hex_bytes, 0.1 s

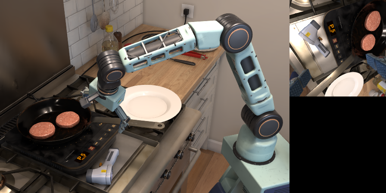R -131 726 974, -16 91 39, -82 -34 47, 138. Camera 1878, 1 55 84, 100 -1 0

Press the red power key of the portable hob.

done
